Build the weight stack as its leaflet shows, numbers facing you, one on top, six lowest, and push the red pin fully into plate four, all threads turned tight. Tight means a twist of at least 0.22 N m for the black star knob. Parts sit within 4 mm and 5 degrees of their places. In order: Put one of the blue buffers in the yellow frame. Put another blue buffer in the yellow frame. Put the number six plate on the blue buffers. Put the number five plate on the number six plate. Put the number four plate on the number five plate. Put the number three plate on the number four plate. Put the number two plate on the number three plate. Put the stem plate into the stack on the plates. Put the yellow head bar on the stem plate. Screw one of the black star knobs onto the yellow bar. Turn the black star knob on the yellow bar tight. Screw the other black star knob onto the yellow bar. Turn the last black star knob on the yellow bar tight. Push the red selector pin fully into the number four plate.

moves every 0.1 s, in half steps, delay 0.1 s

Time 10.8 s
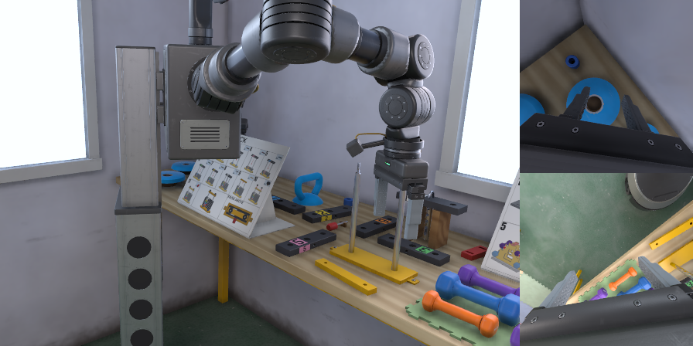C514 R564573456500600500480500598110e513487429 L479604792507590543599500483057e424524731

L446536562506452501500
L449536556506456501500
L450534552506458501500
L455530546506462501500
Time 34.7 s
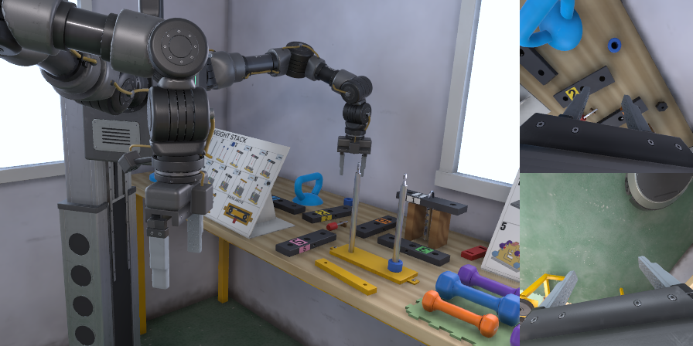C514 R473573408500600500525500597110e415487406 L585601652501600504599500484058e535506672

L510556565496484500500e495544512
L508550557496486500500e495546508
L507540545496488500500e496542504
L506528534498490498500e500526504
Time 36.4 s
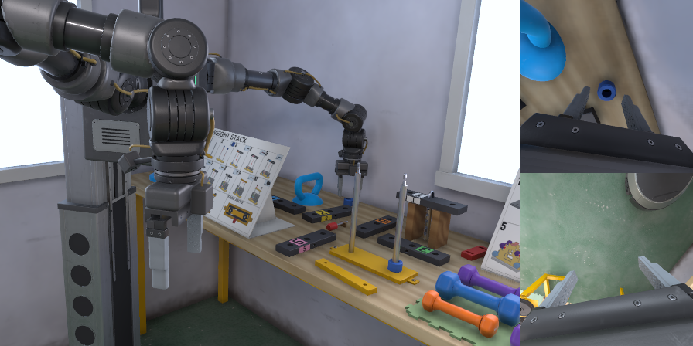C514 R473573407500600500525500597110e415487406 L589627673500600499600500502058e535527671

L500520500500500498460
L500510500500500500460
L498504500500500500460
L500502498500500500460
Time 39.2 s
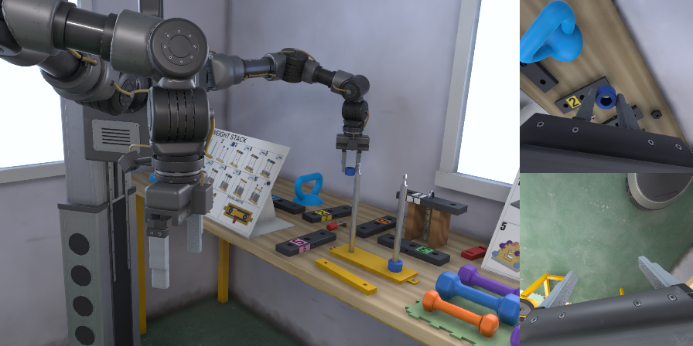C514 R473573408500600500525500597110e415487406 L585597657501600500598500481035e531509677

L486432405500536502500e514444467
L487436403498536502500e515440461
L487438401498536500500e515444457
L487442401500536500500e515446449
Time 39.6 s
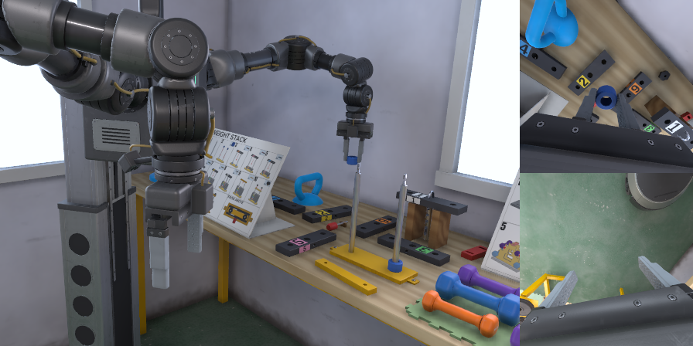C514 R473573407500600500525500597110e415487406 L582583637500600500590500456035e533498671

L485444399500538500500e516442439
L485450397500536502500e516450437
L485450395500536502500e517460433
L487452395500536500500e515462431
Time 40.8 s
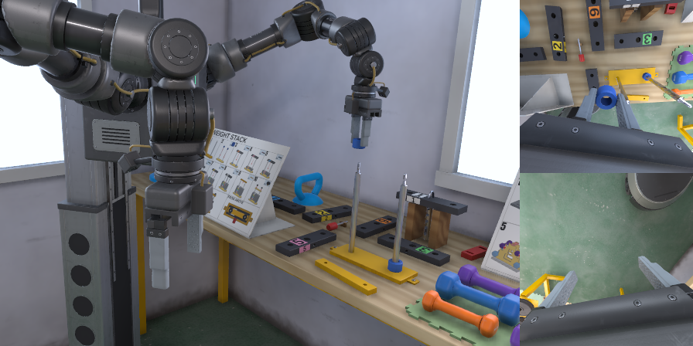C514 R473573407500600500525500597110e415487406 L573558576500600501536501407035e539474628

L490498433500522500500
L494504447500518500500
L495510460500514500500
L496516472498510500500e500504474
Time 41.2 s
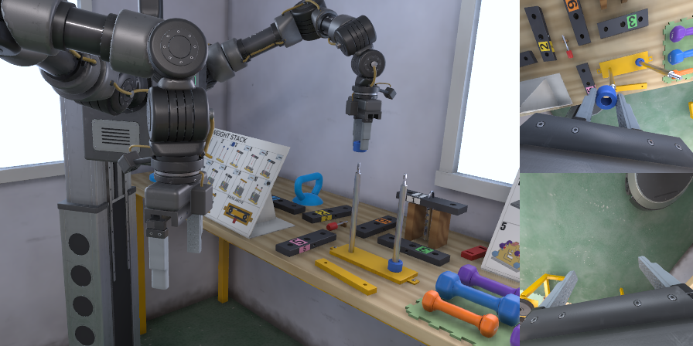C514 R473574407500600500525500597110e415487406 L570558562500600501522501402035e539474615

L495520480498506500500
L497518490
L500516496
L500512500
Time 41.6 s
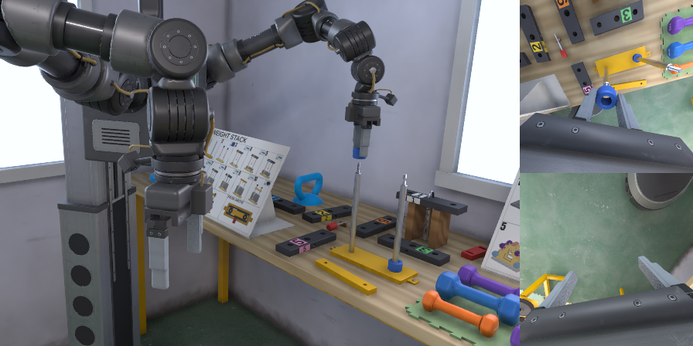C514 R473573407500600500525500597110e415487406 L570562559500600500518500402035e539475611

L500508500
hold
hold
hold
hold
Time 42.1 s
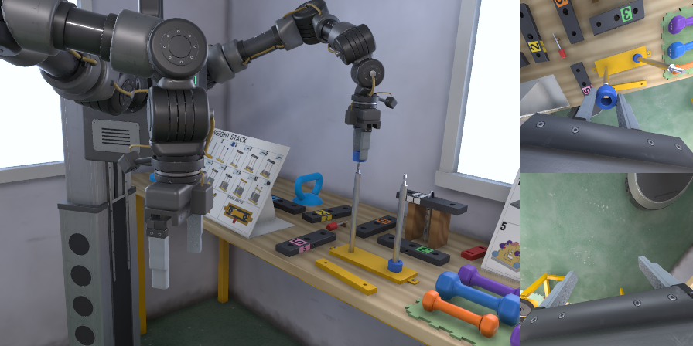C514 R473573407500600500525500597110e415487406 L570564558500600500518500402035e540476611

hold
L500504502502502500506
L500512502
L500526502
L500538502
L500540502
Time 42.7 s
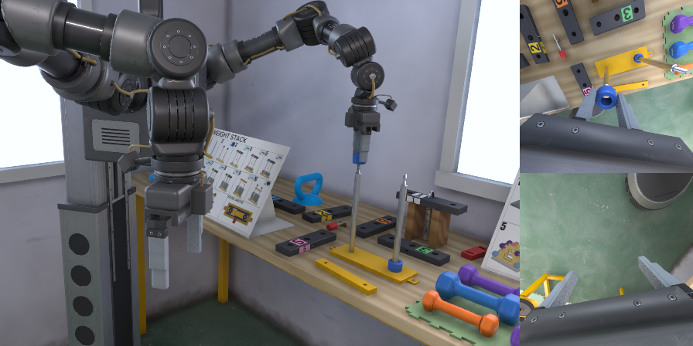C514 R473573407500600500525500597110e415487406 L570566559500600501517501401036e541478610

L500536500
L500538500500500496500
L500540502501500492500
L500538502503500482500
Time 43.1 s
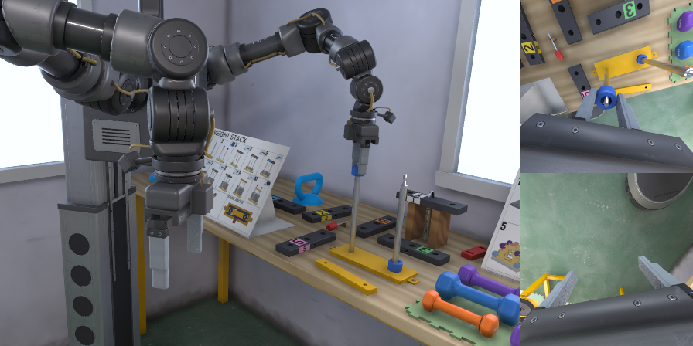C514 R473573407500600500525500597110e415487406 L570575559501600501517501401036e543483610

L502532502506500472500
L504526502506500464500
L504524502507500462500
L504522502507500462506
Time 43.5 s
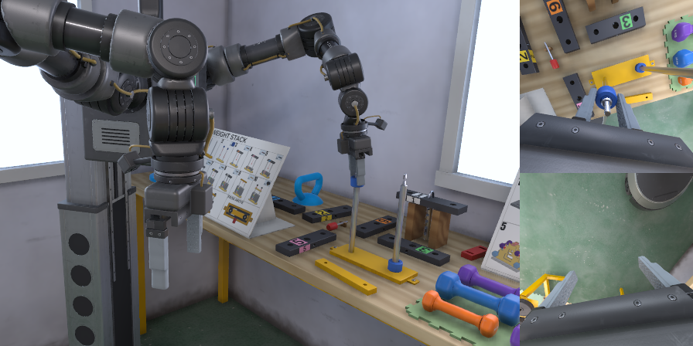C514 R473574407500600500525500597110e415487406 L570582559519598504517501402036e543485609

L504524502507500462500e493502453
L504524502509500462500e492508443
L504524502509500462500
L504526504509498462500
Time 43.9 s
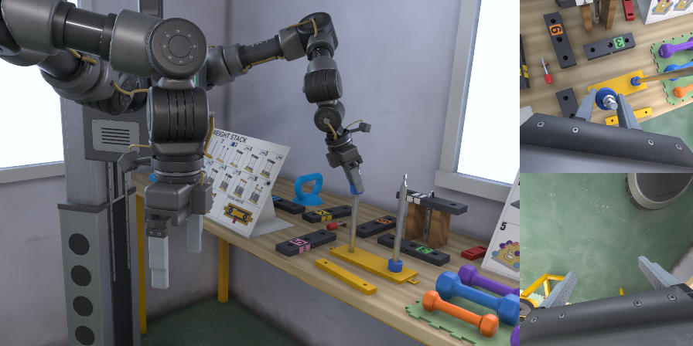C514 R473573407500600500525500597110e415487406 L570586559545589507517500401036e542486600

L504524504508500464500
L504524504508500464500
L504526504508500464500
L502540502506500470500
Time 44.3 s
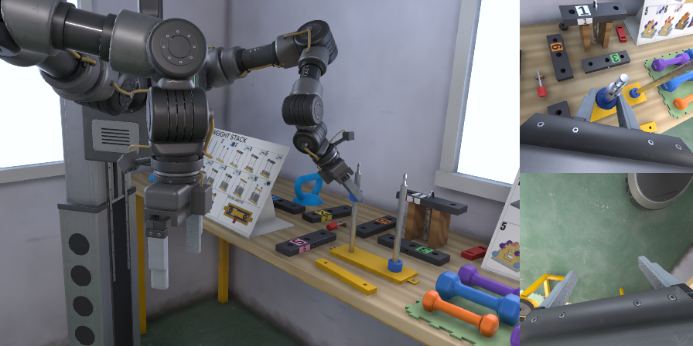C514 R473573407500600500525500597110e415487406 L571591559567573512517500402036e539494585

L502558502503500480500
L502576502
L502586502500500498500e495576478
L502590502
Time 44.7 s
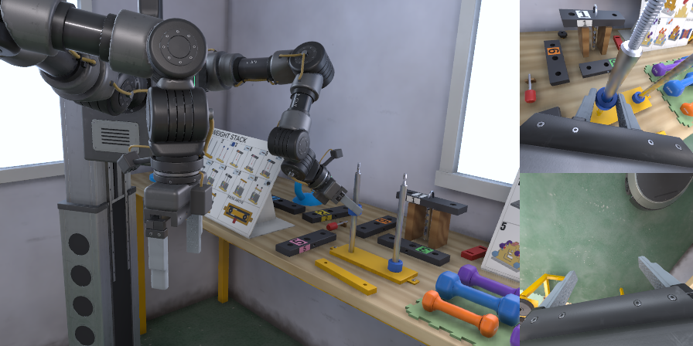C514 R473574407500600500525500597110e415487406 L571603559578561514517500402036e536509574

L502590502e500586502
L500582502e505588518
L500568502
L500548502
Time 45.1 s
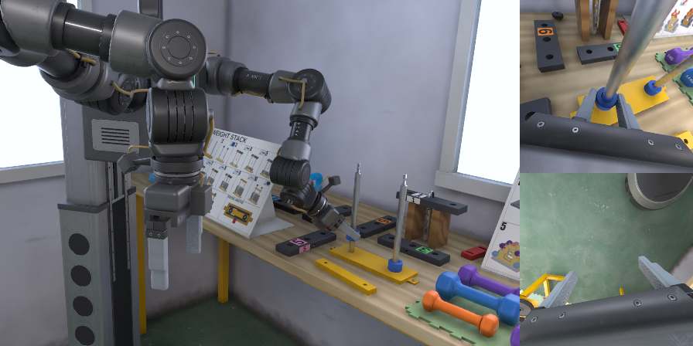C514 R473574407500600500525500597110e415487406 L571621559578561514518500402036e536526573

L500530502e499530508
L500514502e503520512
L502506502e503518514
hold
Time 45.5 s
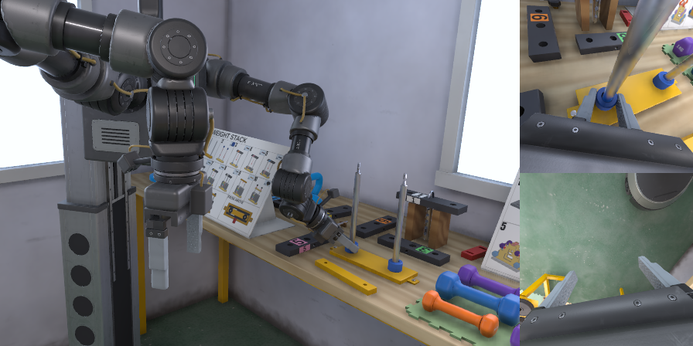C514 R473574407500600500525500597110e415487406 L571628559578561514517500402036e536534575

hold
L502500502500500500517
hold
hold
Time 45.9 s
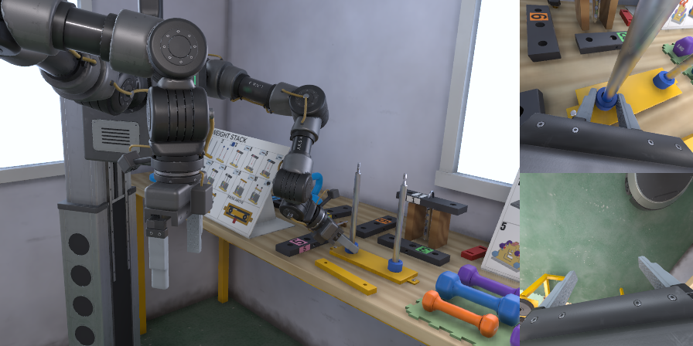C514 R473573407500600500525500597110e415487406 L571628559578561513517500401036e536535576

hold
L498500498
L492496497
L486490497
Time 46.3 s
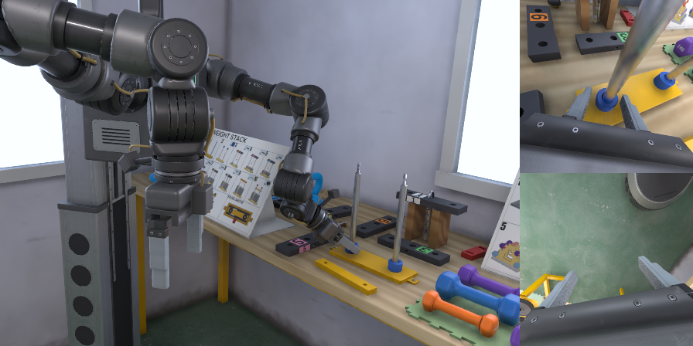C514 R473573407500600500525500597110e415487406 L571628559578561514517500402053e536535576

L476480496
L468474494500500502500e492474475
L459466491499500510500e495456480
L455462491497498516500e505444492
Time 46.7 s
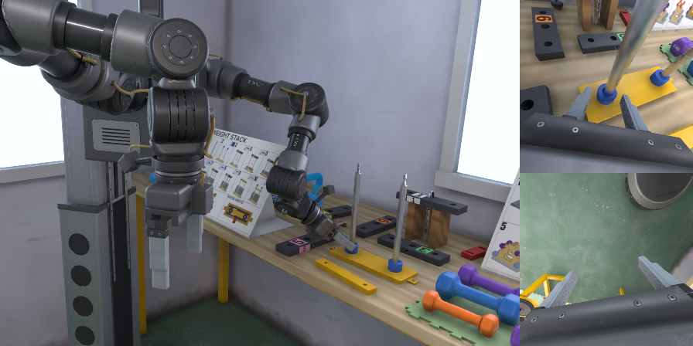C514 R473573408500600500525500597110e415487406 L567625558577562513517500401053e535532573

L454462493494498524500e510428505
Re498500500 L456464493494498532500e515416519
L458460491493500538500e521414540
L458460493493500540503
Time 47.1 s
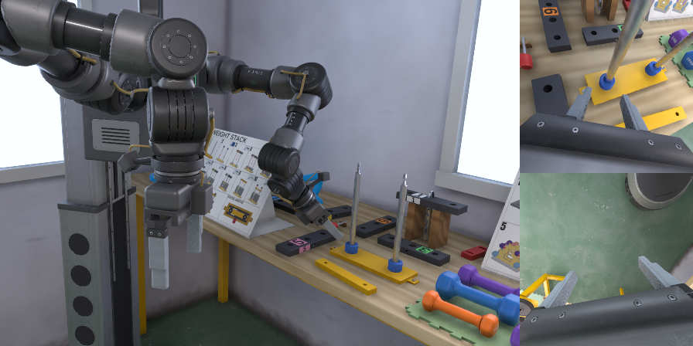C514 R473573407500600500525500597110e415487406 L557617557566574512518500402053e537518574

L464452496493498538500
L472444500494498534505
L482432505492496528500
L489422509494494524509
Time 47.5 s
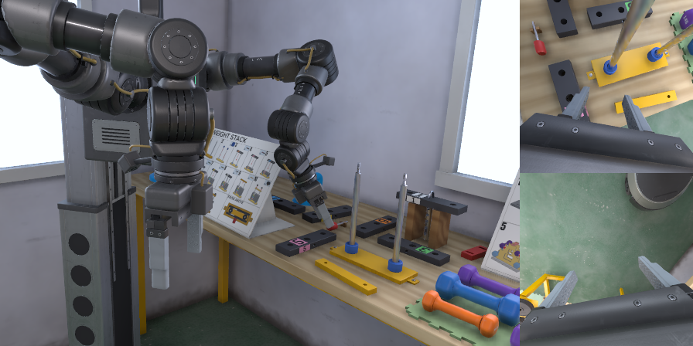C514 R473573407500600500525500597110e415487406 L549607556545589509519501402060e542503586

L501410516495492518500
L510402523497490514509e492418564
L516396527497488510500
L518394527497488510508e476412561
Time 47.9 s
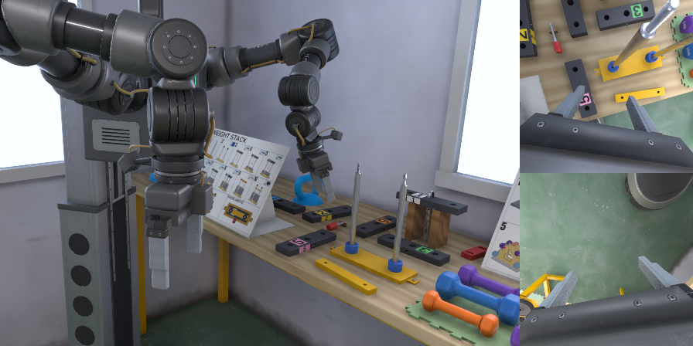C514 R473574407500600500525500597110e415487406 L549589559532594508524500403078e542488600

L520398529497488510500e474420562
L526402534497488508509e474432562
L533422544497488508500
L542442555497488508507
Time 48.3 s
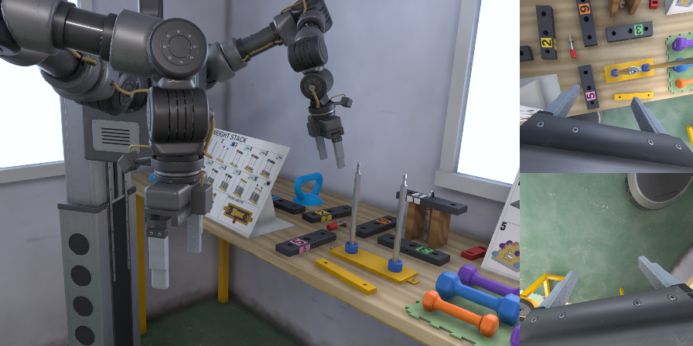C514 R473573407500600500525500597110e415487406 L554567565526596509532500405095e538471613

L551466570497488508500
L559488578497488508505
L557514576497488508500
L553536572495488508500e510532553
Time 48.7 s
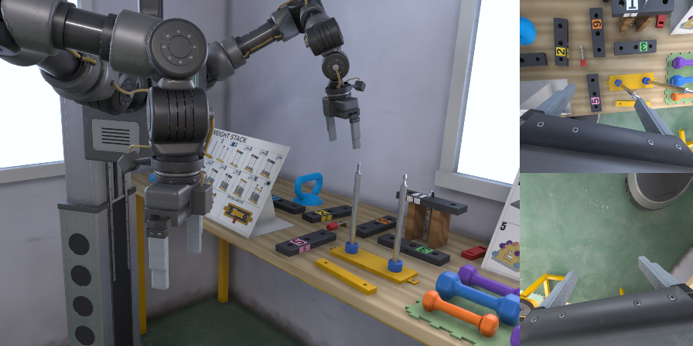C514 R473573407500600500525500597110e415487406 L564559579519598508540500408107e536469628

L550558564495488508500
L542574557496490506500
L537588549498490506500
L535596546496488506500
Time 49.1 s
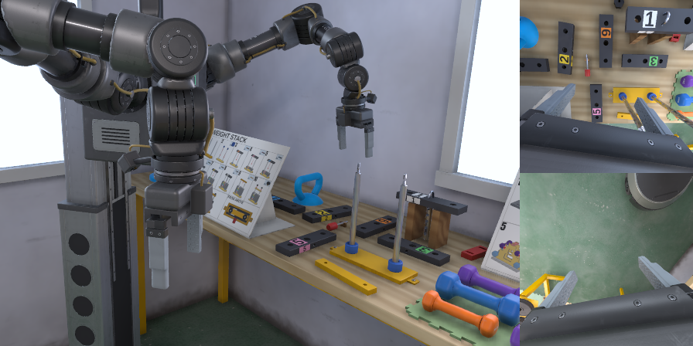C514 R473573407500600500525500597110e415487406 L575570592513599507548500412107e540478638

L533598542496488506500
L531598542496488506500e519582521
L529594540496490506500
L529590540496490506500
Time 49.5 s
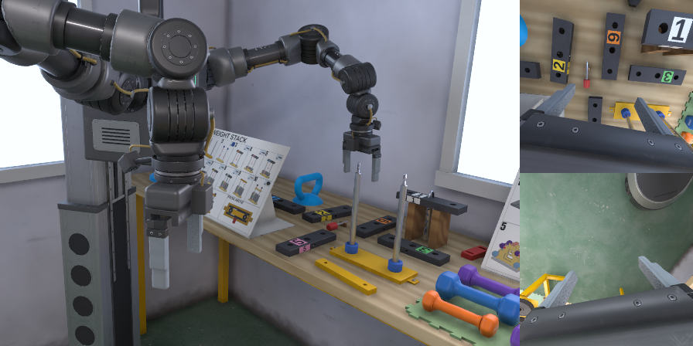C514 R473573407500600500525500597110e415487406 L582590601507600505555500416107e545494642

L528586536496490506500
L526578534496490504500e508568507
L522566530496492502500e503562508
L518560527496494502500e502552504
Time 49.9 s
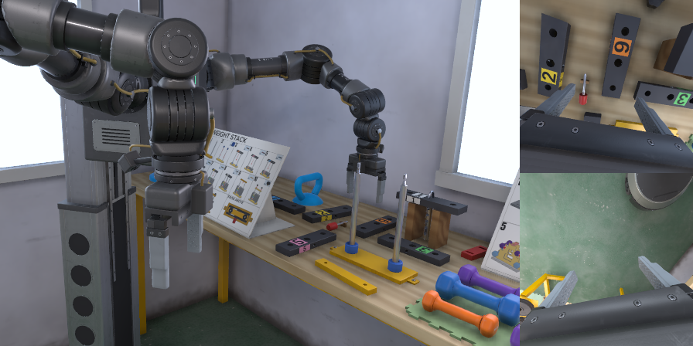C514 R473573407500600500525500597110e415487406 L588608609502600502561500421107e547508643

L515546519498496502500
L511530513498496502500
L508518507
L504510504500498500500
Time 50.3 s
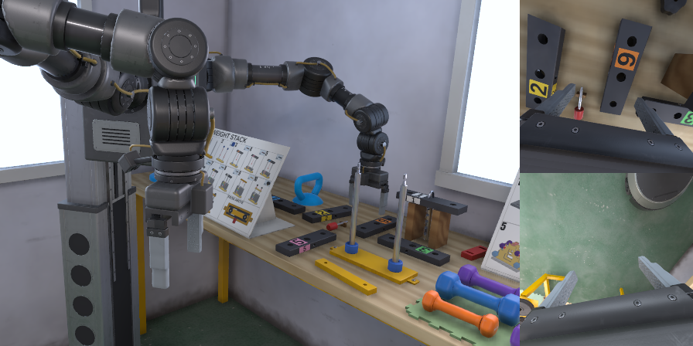C514 R473573408500600500525500597110e415487406 L591618613500600500564500423107e547517643

hold
hold
L500500500
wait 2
L500508500
L504518500
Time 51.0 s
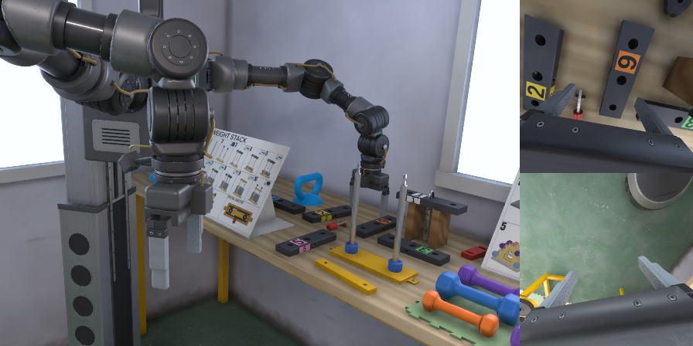C514 R473573407500600500525500597110e415487406 L592620614500600500564500424107e547518643

L506534498
L510546499
L516550505
L519544513
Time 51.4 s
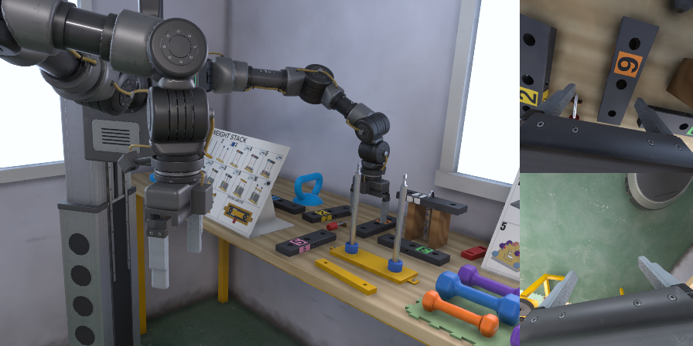C514 R473573407500600500525500597110e415487406 L593626614500600500564500424107e548523640

L517528515
L513514513500500498460e498524496
L508504507500500498460
L502504504500500500460
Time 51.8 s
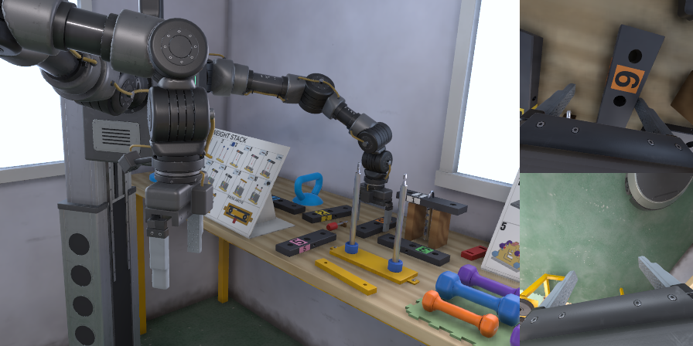C514 R473573407500600500525500597110e415487406 L597633616500600500564500424107e548530636

hold
L498500504500500502460
L495500508500500500460
L495498508500500500460
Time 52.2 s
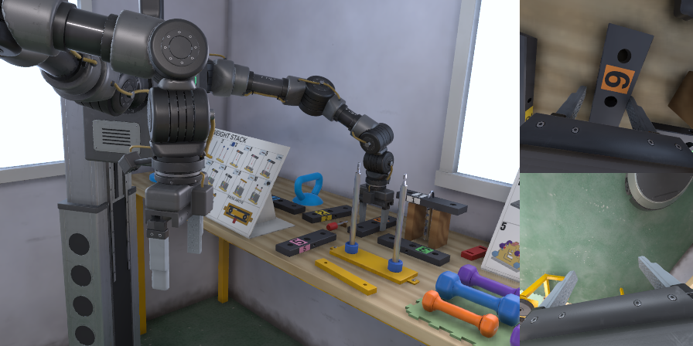C514 R473574407500600500525500597110e415487406 L598633615500600500564500423068e548531635

L493496510502500500460
L496490506502498500490
L498478506500498500490
L498464504500500500490
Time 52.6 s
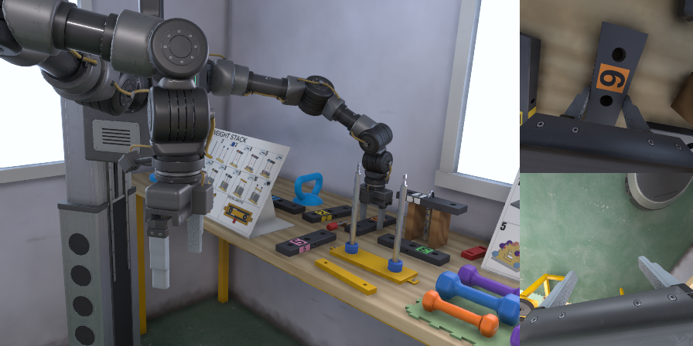C514 R473573408500600500525500597110e415487406 L597633616500600500564500423056e548531636

L500446502
L498434500
L496418502
L496418502
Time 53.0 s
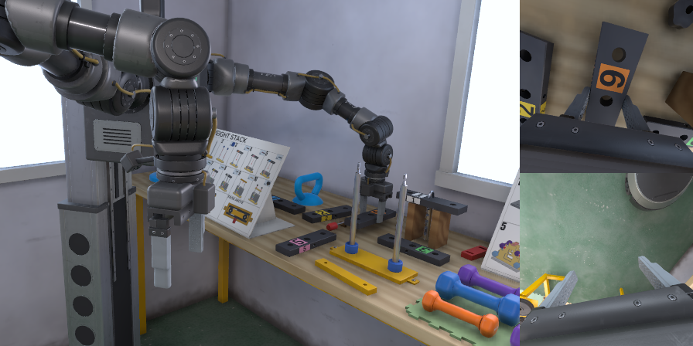C514 R474573408500600500525500597110e415487406 L597626618500600500564500423056e548525640

L496426504
L496442502
L498456500
L498472498
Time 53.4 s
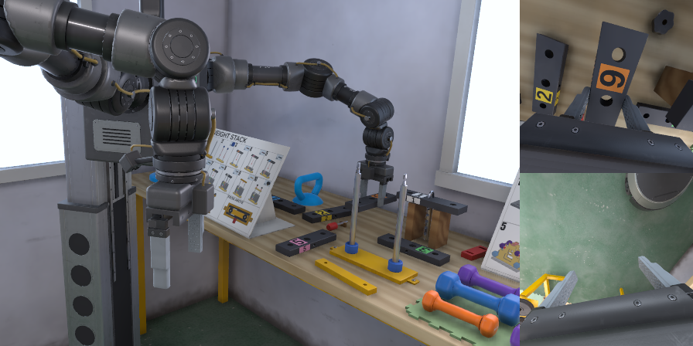C514 R474573408500600500525500597110e415487406 L596613618500600500564500423056e547517644

hold
hold
hold
hold
